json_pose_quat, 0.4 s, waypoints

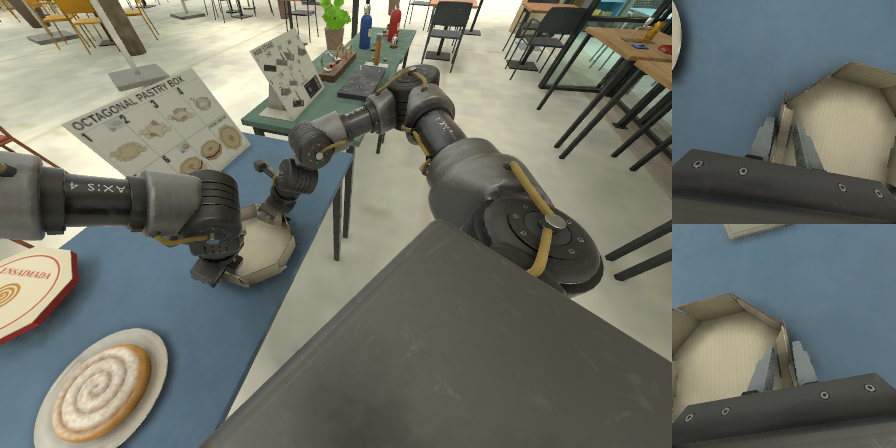R 572 -202 839, 55 29 -79, 47 -88 1, 24. L 477 -19 838, 33 18 -93, 48 -88 0, 27. Base. Camera 106 -52 1335, 45 -42 -78, -68 -73 0
{"right": {"position": [0.572, -0.202, 0.839], "rotation": [0.076, -0.917, -0.230, -0.317], "gripper": 0.024}, "left": {"position": [0.477, -0.019, 0.838], "rotation": [0.047, -0.951, -0.241, -0.186], "gripper": 0.027}, "base": [0.000, 0.000, 0.000]}

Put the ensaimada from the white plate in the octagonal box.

{"right": {"position": [0.572, -0.203, 0.892], "gripper": 0.048}, "left": {"position": [0.476, -0.018, 0.890], "rotation": [0.048, -0.951, -0.241, -0.187], "gripper": 0.048}}
